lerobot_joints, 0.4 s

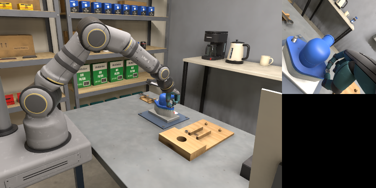R joints 30 34 24 94 -13 18 -4, 595 -72 893, 0 0 -100, 100 2 0, 2, tips 12 28 91, 18 49 93, 5 37 62. Torso joints 513. Base. Camera -43 -661 1266, 57 75 -34, 80 -60 2
{"j1.pos": 30.2, "j2.pos": 34.4, "j3.pos": 24.0, "j4.pos": 94.1, "j5.pos": -13.5, "j6.pos": 18.0, "j7.pos": -3.8, "grip.pos": 3, "thumb_x.pos": 12.3, "thumb_y.pos": 28.0, "thumb_z.pos": 90.6, "index_x.pos": 18.2, "index_y.pos": 48.9, "index_z.pos": 92.7, "middle_x.pos": 5.3, "middle_y.pos": 37.2, "middle_z.pos": 61.6, "t1.pos": 512.8, "forward.pos": 0.0, "left.pos": 0.0, "turn_left.pos": 0.0}

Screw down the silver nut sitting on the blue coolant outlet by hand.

{"j1.pos": 30.1, "j2.pos": 34.3, "j3.pos": 24.0, "j4.pos": 94.2, "j5.pos": -13.5, "j6.pos": 17.9, "j7.pos": -3.7, "grip.pos": 5, "thumb_x.pos": 16.4, "thumb_y.pos": 26.0, "thumb_z.pos": 89.8, "index_x.pos": 14.6, "index_y.pos": 51.6, "index_z.pos": 92.3, "middle_x.pos": 5.3, "middle_y.pos": 37.2, "middle_z.pos": 61.2, "t1.pos": 512.8, "forward.pos": 0.0, "left.pos": 0.0, "turn_left.pos": 0.0}
